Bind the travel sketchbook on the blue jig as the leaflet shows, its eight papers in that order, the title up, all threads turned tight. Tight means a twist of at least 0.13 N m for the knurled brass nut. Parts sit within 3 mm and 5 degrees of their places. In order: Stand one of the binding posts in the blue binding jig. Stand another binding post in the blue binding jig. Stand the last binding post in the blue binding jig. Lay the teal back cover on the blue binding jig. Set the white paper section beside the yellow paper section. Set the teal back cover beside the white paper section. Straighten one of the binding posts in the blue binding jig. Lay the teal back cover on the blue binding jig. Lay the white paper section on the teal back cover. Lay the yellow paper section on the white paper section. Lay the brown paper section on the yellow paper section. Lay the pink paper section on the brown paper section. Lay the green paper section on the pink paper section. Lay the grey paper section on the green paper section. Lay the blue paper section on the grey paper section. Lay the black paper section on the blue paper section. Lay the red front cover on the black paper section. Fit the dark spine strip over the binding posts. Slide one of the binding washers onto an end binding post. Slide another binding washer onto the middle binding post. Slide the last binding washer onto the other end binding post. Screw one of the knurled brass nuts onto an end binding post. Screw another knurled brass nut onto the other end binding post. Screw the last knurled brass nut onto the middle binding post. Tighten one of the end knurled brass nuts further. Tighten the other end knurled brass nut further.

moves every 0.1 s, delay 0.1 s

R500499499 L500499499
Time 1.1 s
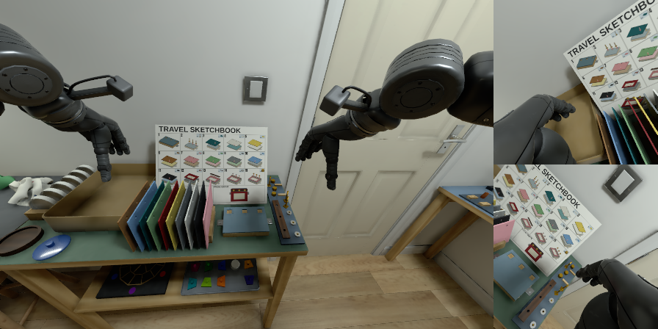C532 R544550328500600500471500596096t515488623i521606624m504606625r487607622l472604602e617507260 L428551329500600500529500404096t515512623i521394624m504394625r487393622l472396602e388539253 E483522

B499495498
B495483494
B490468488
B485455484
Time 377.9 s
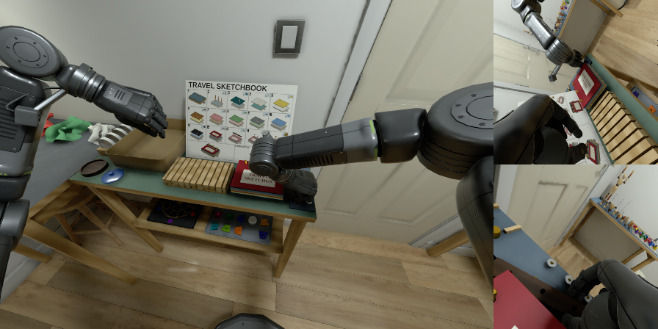C543 R542606328508599506600491504022t515526625i524563626m506563626r490540566l478539560e575528292 L442557341508591542402500518001t515465624i516442626m506456574r490460566l479461560e388563280 E504533

R502495498t501511497i499493498m500494498r500500497l501500497
R502492498r500500497l501500497
R502490499r500500497
R501490499t500504499m500497499r500500497l500500498
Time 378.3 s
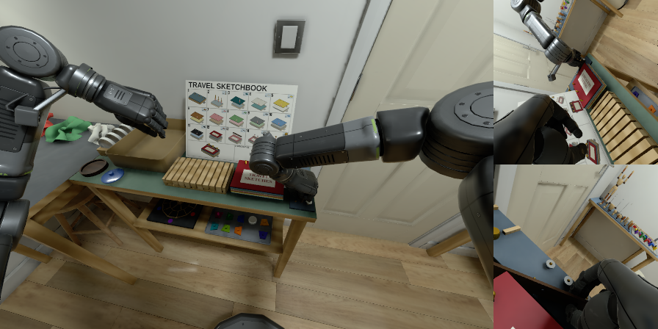C543 R542605327508599506600491504003t516539622i523556624m506557624r490540562l479539556e576527292 L442557341508591542402500518001t515465624i516442626m506456574r490460566l479461560e388563279 E504533

R501490499i500498500r500500497l500500498
R501491499t500505499l500500498
Ri500497500r500501498l500501498
Rt500505498i500496499m500497499
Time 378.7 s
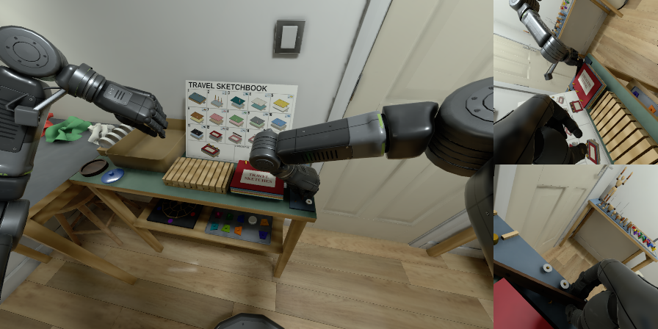C543 R542602327508599506600491504002t516539622i523556624m506556623r491540559l479539553e576525291 L442557341508591542402500518001t515465624i516442626m506456574r490460566l479461560e388563279 E504533

Rt500506498r499501498l500501499
Ri499496499m500496500r499501499l500501499
Rt500508498i499496499
R501499498t501515494i499492497m499493497r500502499l500501499
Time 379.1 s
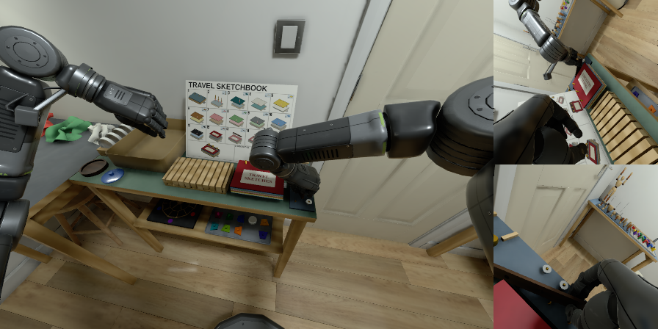C543 R542601327508599506600491504002t516539622i523555624m507556624r490541557l479541552e576525291 L442557341508591542402500518001t515465624i516442626m506456574r490460566l479461560e388563279 E504533

Rt502516494i499492497
R501494498t502517493i498490496m499491496
R502488498
R502484497e501488494
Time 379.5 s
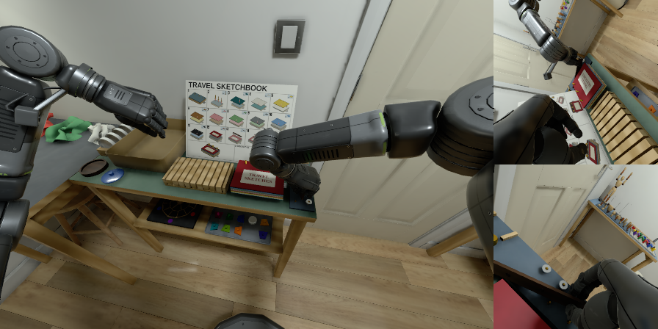C543 R542601327509599506600491504000t516540622i523555624m506555624r490543556l478542551e577525291 L442557341508591542402500518001t515465624i516442626m506456574r490460566l479461560e388563279 E504533

R502483497e500485494
R501484497e497484494
R501484497e496484494
R502489498
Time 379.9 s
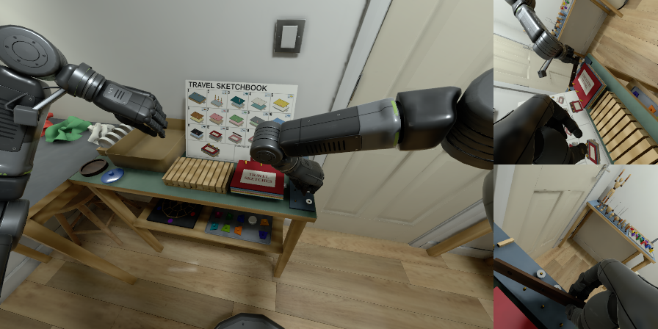C543 R543595326508599506600491504000t516540623i523555624m506554624r490543556l478542551e577520289 L442557341508591542402500518001t515465624i516442626m506456574r490460566l479461560e388563279 E504533

hold
hold
hold
hold
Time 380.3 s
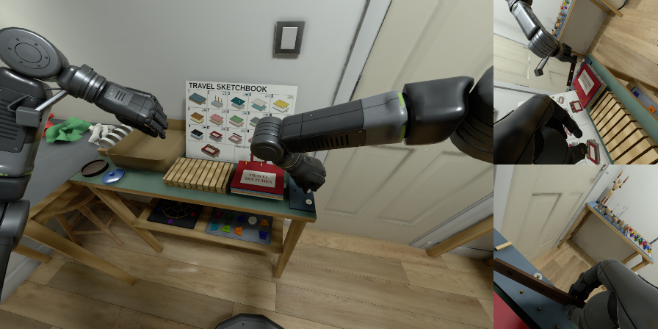C543 R543593326508599506600491504000t516540623i523555624m506554624r490543556l478542551e576517288 L442557341508591542402500518001t515465624i516442626m506456574r490460566l479461560e388564280 E504533

Li499499500
Lt500508502i499489502m499500508
Lt499524503i502472502m498491529
Lt500538500i505464500m499463546
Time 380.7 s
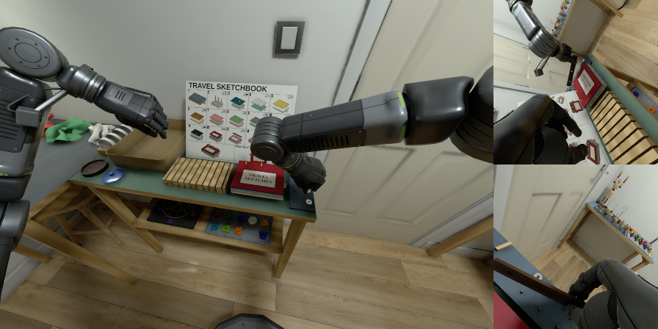C543 R543593326508599506600491504000t516540623i523555624m506554624r490543556l478542551e576517288 L442557341508591542402500518008t515469625i516435627m506457579r490460566l479461560e388563280 E504533

Lt501535498i507465497m500440540
Lt501526496i506479496m502454522
Li504489497m502473503
Lm501489499
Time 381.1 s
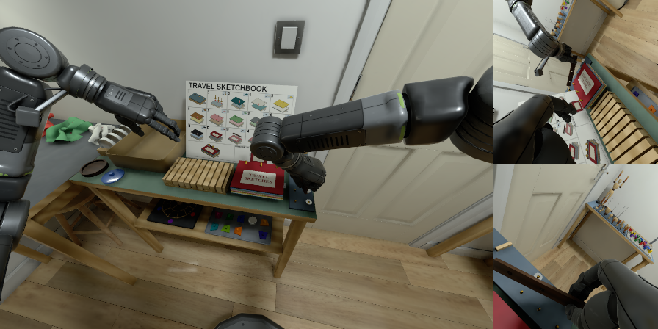C543 R543593326508599506600491504000t516540623i523555624m506554624r490543556l478542551e576517288 L442557341508591542402500518094t515509624i523397625m506402626r490460566l479461560e388563280 E504533

hold
hold
hold
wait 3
R500490498501500507500 L511499499499499500500t500495501i500503501m500502500
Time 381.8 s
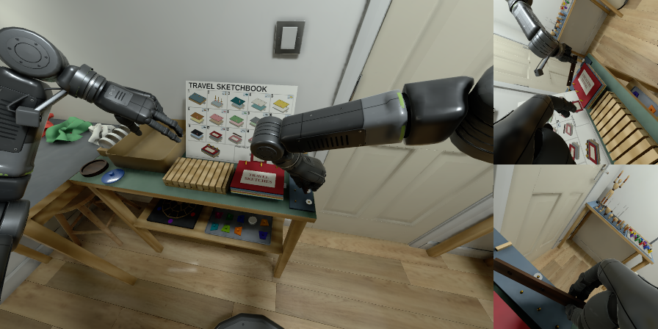C543 R543593326508599506600491504000t516540623i523555624m506554624r490543556l478542551e576517288 L442557341508591542402500518096t515512623i524394624m506394625r490460566l479461560e388563280 E504533

R499481498501500514500 L521500500497497500500t500489501i500511501m500507500
R500474498500500520500 L529501500496496500500t500484501i500516501m500513500
R500475498500500521500 L530501500495496500500t500486500i500513500m500513500
R497478499500500522500 L532501500495496500500t500488500i500512500m500512500
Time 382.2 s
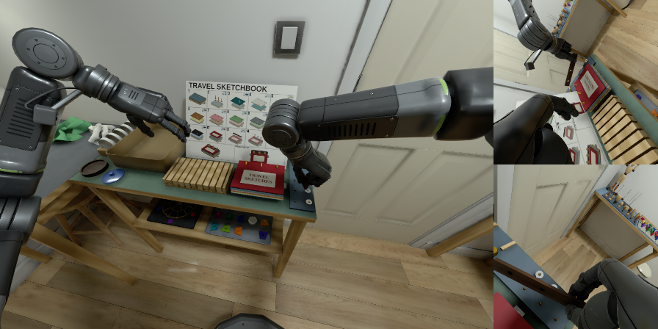C543 R542586326490599506599509504000t516540623i523555624m506554624r490543556l478542551e584515284 L449558341506592538401501515078t515499624i524408625m506404625r490460566l479461560e391564282 E504533

R494484499500500522500 L533501500495496500500t499487500i500513500m500512500
R493491500500500522500 L534502500495495500500t500485500i500513500m500512500
R492497501500500522500e523511492 L535502500495495500500i500511500m500512500
R491500501500500522500t501517493m500493497 L535501500495495500500t500497500i500505500m500511500
